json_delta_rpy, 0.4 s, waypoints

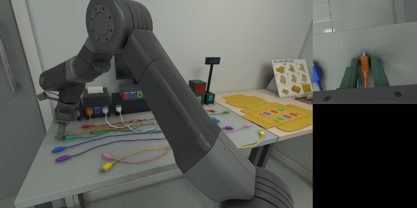R 584 425 817, 0 34 -94, 100 -1 0, 21. Base. Camera -60 241 1195, 87 -31 -39, -32 -95 3

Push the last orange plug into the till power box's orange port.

{"arm": {"position": {"x": -0.1, "y": 0.0, "z": 0.2}, "rotation": {"roll": 0.1, "pitch": -0.1, "yaw": -0.1}, "grip": 0.00}, "base": {"forward": 0.1, "left": 0.0, "turn_left": 0.0}}
